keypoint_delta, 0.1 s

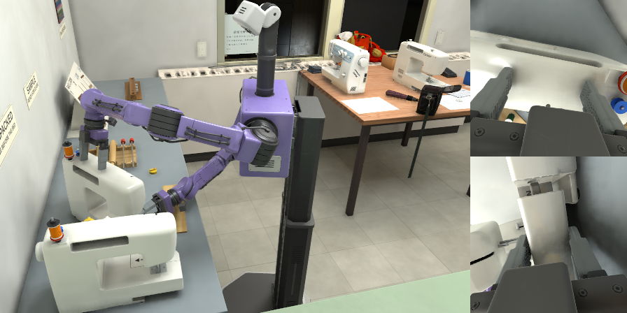R -329 919 1150, -74 21 -64, 13 98 17, 52. L -482 696 1179, -13 97 -21, -80 2 60, 93. Base. Camera 973, 1 49 87, 100 -2 0

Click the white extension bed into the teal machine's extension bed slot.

R492501503502509502500491499 L501523496492496509500504505 B500500500
